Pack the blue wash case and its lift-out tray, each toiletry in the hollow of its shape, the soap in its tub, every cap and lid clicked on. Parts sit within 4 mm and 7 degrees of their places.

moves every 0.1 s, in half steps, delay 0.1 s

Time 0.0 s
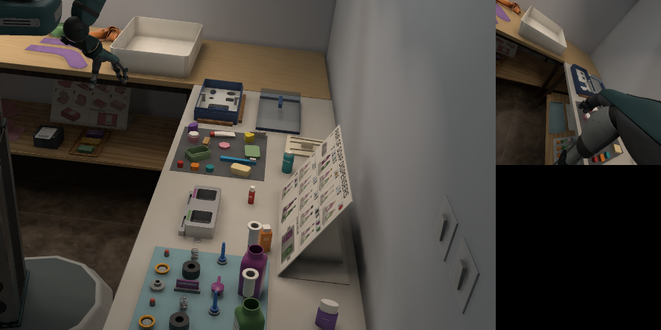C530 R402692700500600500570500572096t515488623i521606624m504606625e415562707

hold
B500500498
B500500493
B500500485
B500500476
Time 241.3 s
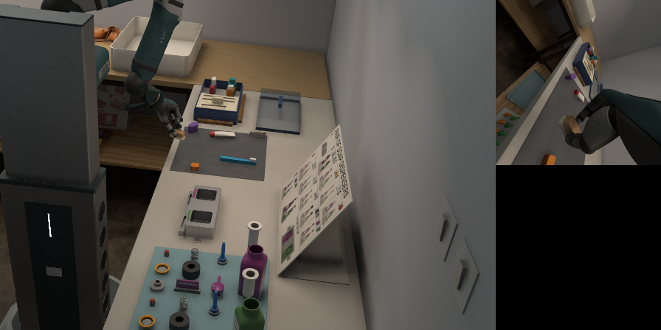C530 R463724689544588482538500592008t515530624i516560625m506545563e454593685

R548462613500482500500t501513497
R548482621500482500500
R549494623500484500500
R549498625500486500500
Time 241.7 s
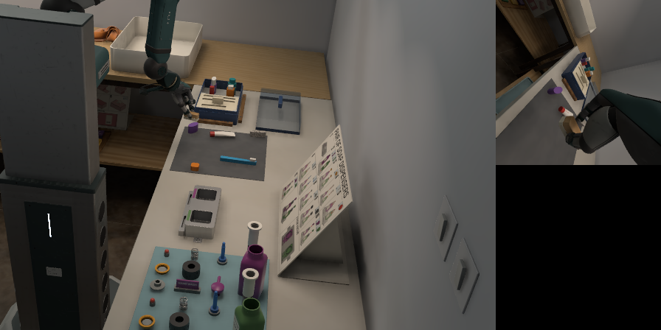C530 R473717713547588487526501597008t514530624i515561625m506545563e445581690

R547500624500486500500
R547500624499488498500
R547500624501488497500
R547500624502490499500
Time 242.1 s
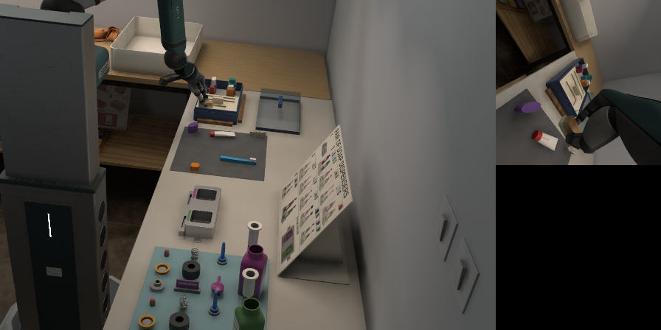C530 R484717739548587491517501599008t514530624i515561625m506545563e441584695

R547498626502492499500
R547498626502492499500
R546500622501492497500
R545504618501492497500
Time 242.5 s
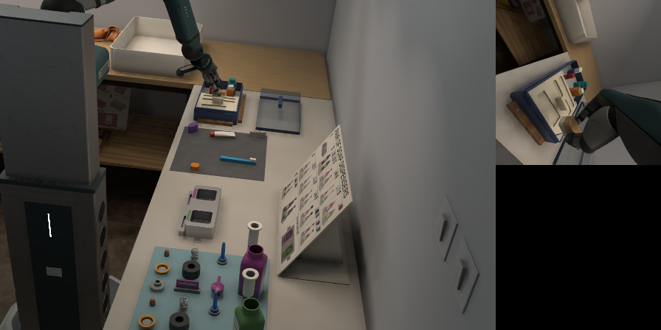C530 R495717765549587494510501599008t514530624i515561625m506545563e440594701

R540520601
R529540579502496499500
R515556548
R507560521
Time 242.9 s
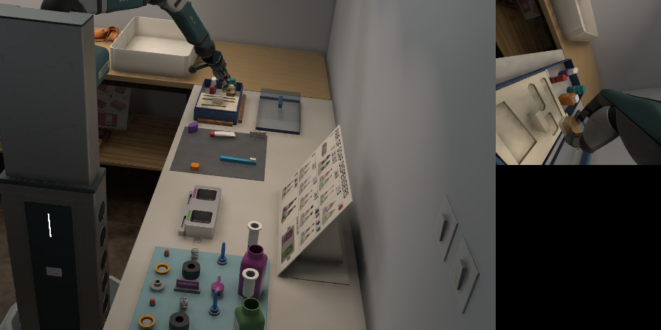C530 R503723785549587496507501600008t514530624i515561626m506545563e439613706

R502546506
R498528501
R498512501t503513497
hold
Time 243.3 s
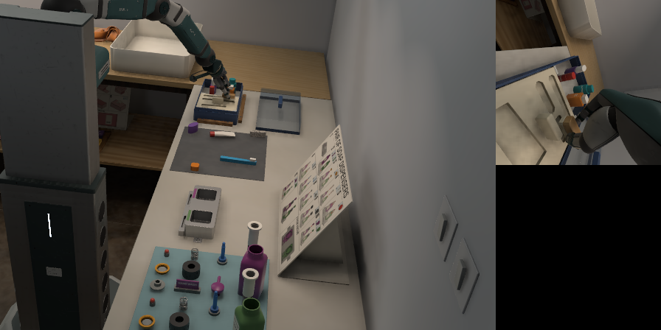C530 R504731786549587496506501600008t514530624i515561625m506545563e439625706

hold
R499502498
hold
hold
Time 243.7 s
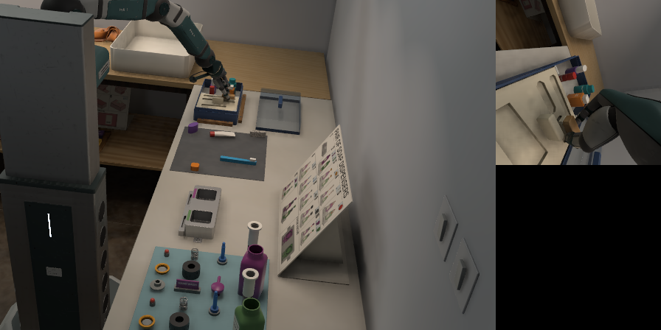C530 R504732786550587496507500600008t516530624i515561626m506545563e439626706

hold
hold
hold
R502498499
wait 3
R498502501497498499500
R498504501497496499500
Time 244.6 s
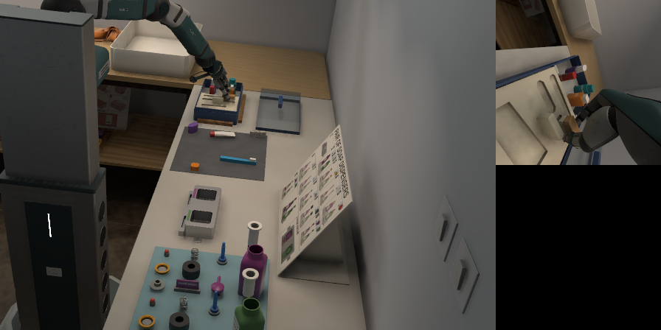C530 R504731786550587496506501600008t516530624i515561626m506545563e439626706

R498506501
R497508499
R499508498
R500508500t500513496
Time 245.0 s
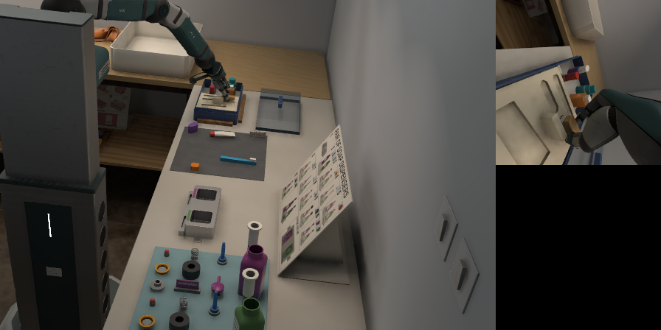C530 R503733786550586496505502600008t516530624i515561626m506545563e439627706

R500508500
R500508500
hold
R500502500
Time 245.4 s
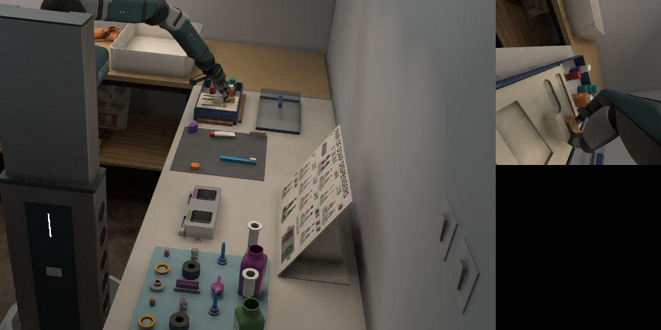C530 R504734786550586496505502600008t514530624i515561626m506545563e438629706

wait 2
Rt501506498i501493498
Rt501500500i500499500
Rt500498500i500502500
Rt500496500i500504500
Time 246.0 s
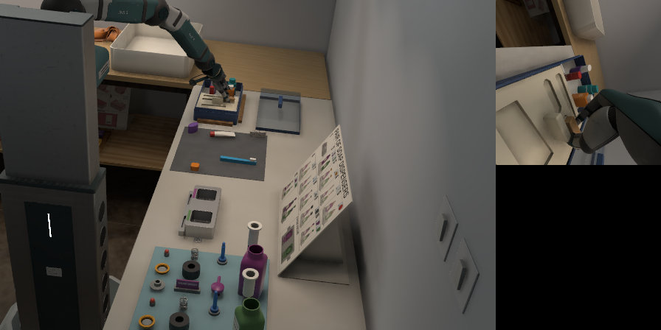C530 R503735786550586496505502600009t514529624i515561626m506545563e438630706

Rt501495500i500508500m500500502
Rt501495500i500507500m500497504
Rt502496500i500504500m500499505
Rm500498508
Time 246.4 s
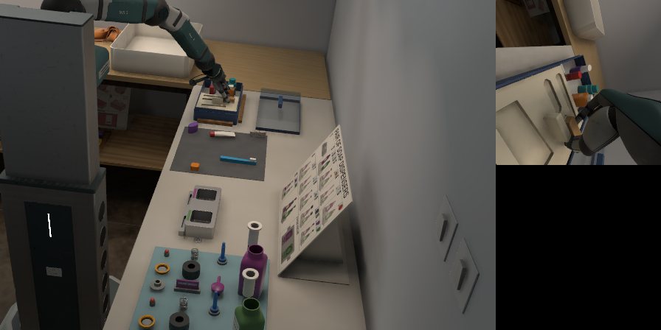C530 R503735786550586496505502600017t514524624i515568626m506544564e438630706

Ri500499500m500500506
Rm500500502
Rm500500502
Rm500500502
hold
R500492500m500501502
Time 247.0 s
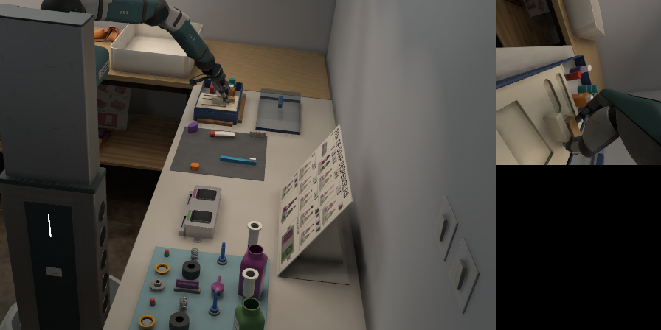C530 R503735786550586496505502600018t515523624i516569626m506543572e438630706

R500478500
R501456491500500500500t501501501
R503436476499502498500t500503500
R507438448499504498500t500501500i500501500
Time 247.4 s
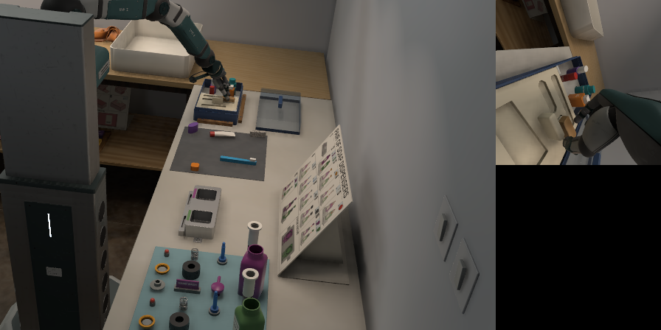C530 R503730786551586496505502600019t516522624i516569626m506543574e439624706

R512460410499508498500
R516482382499512498500
R517494371499514498500t499500500
R517500367499516498500
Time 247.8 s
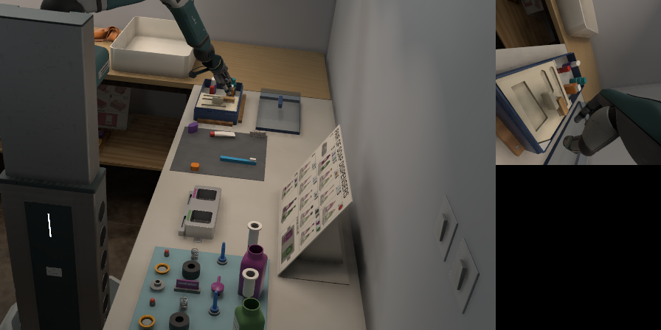C530 R505721769552585494510501599018t516524624i516569626m506544574e443604702

R519502366499516496500
R521502364499516496500
R521500364499518496500
R519500366499520496500
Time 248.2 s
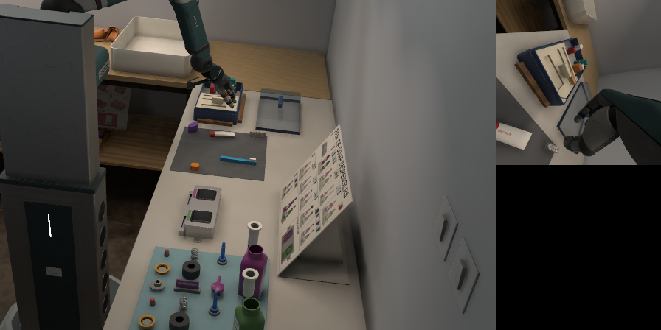C530 R508720741553584488522501598018t515524624i516569626m506544574e449595693

R521504364499520496500
R521516364499520496500
R519536366497522497500
R517556380497520499500
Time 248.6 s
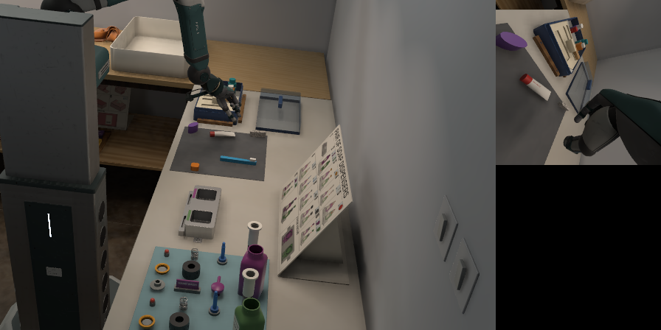C530 R512721713553582480536500593018t515524624i516569626m506544574e456591682

R516572397499518498500
R511570427499512498500
R507554460499506498500
R503534482
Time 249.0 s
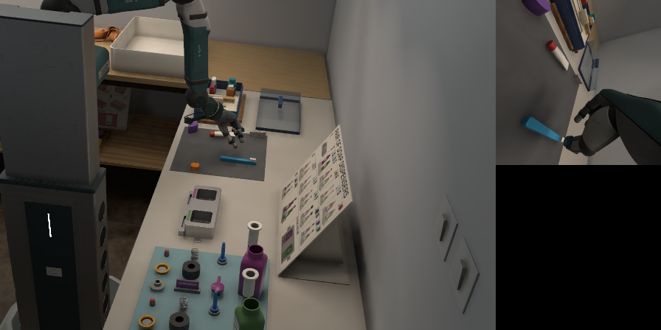C530 R515735692551582473547500588018t515524624i516569626m506544574e464603673

R500516494
R499504498500500500500
hold
hold
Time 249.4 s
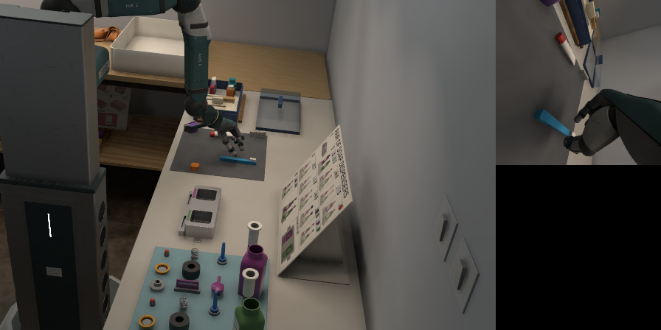C530 R515740689551581472548500588018t515524624i516569626m506544574e465607672

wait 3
R500510500
R498520501
R498532501
R498538501t500505500i499494500
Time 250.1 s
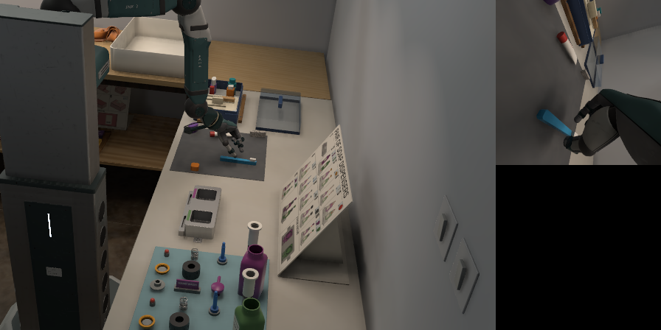C530 R515742689551581472548500588018t515524624i516569626m506544574e465609672

R500530500
R498518501t500505500i500493500
Rt500504500i501493500
Rt500504500i501493500
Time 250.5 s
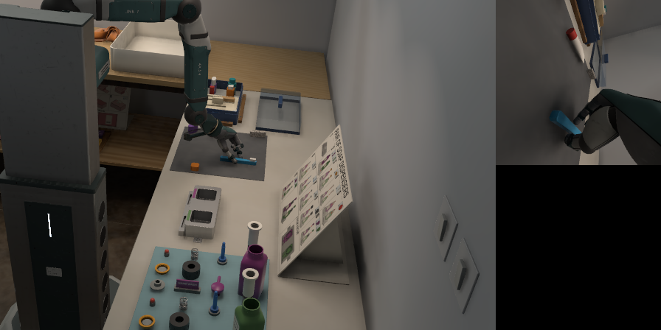C530 R515748689551581472548500588011t515528624i515564626m506544574e465615672

Rt500504500i501493500
Rt500502500i500496499
Rt501504499i501494498
Rt501508498i502491497m500500497
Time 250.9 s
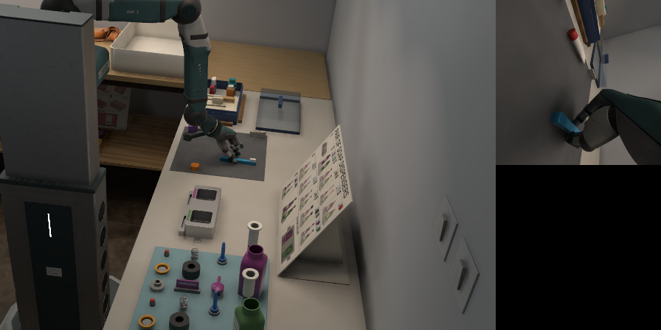C530 R515748690551581472548500588006t515530625i516558627m506544574e465616672

Rt501510497i502491497
Rt500510497i501490497m500500497
R502500499501502502500m500500497
R502500499504506505500m500500497
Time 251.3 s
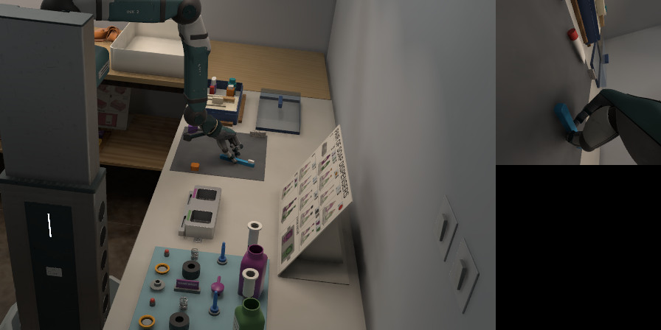C530 R515748690551581472548500588003t515532624i516557626m506544571e465616672

R502500499508512512500t501509498m500500497
R506498498516524524500
R508498498525538532500m500500497
R508498498527544533500
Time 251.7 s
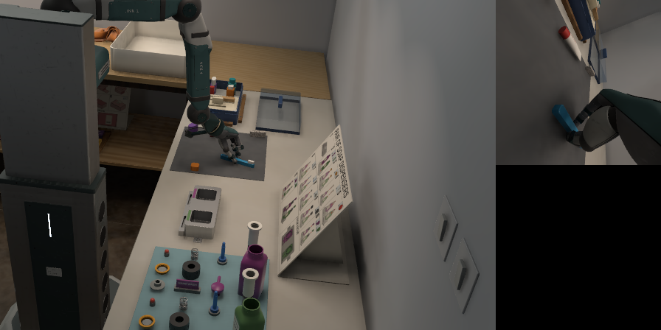C530 R515748689540588473557500582003t515532624i516556626m507544568e466614672

R506498498525542528500
R504498499515526516500m500500497
hold
R498500501491486490500
